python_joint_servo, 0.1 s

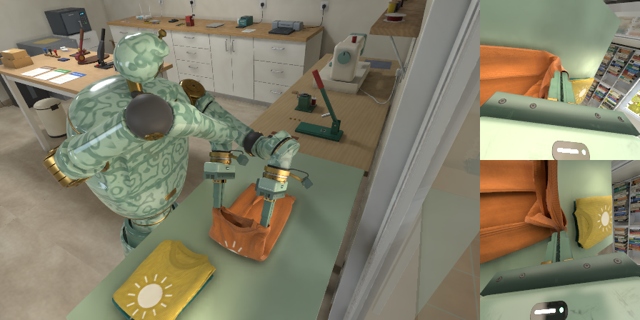R joints 139 -9 -119 106 -104 108 59, 424 -49 912, 23 -57 -79, 1 -81 59, 3. L joints 73 5 -41 84 102 -113 -85, 578 -50 915, 6 -60 -80, 1 -80 60, 2. Torso joints 203. Base. Camera 791 -499 1492, -43 68 -59, 86 51 -4
right.servo_j([2.433, -0.159, -2.082, 1.850, -1.815, 1.880, 1.037])
right.gripper.move(0.003)
left.servo_j([1.280, 0.095, -0.709, 1.470, 1.788, -1.964, -1.481])
left.gripper.move(0.002)
torso.move(0.203)
base.move(0.000, 0.000, 0.000)

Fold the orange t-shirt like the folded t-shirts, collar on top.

right.servo_j([2.402, -0.228, -2.096, 1.783, -1.812, 1.893, 1.029])
right.gripper.move(0.002)
left.servo_j([1.228, 0.135, -0.682, 1.504, 1.784, -1.942, -1.529])
left.gripper.move(0.003)
